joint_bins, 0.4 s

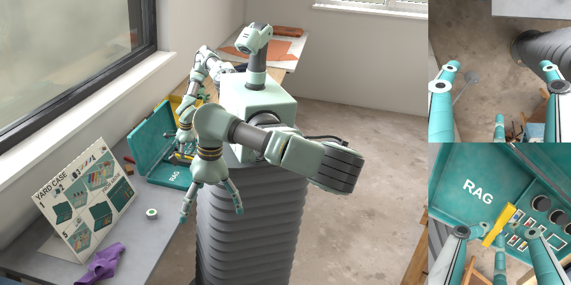R joints 67 94 -123 136 -156 63 -20, 177 -421 85, 4 -2 -100, -46 -89 0, 16, tips 0 -20 147, 10 9 146, -13 9 145. L joints 2 111 23 134 -95 112 -78, 269 363 447, 0 0 -100, 0 -100 0, 142, tips 0 82 147, 71 -41 147, -71 -41 147. Torso joints 493. Base. Camera 470 1083 1079, -24 -82 -52, -97 26 4

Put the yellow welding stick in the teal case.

125 172 115 97 154 71 95 2 128 128 128 128 128 128 128 128 128 127 129 128 127 128 127 128 255 128 128 128 128 128 128 128 128 128 128 128 128 128
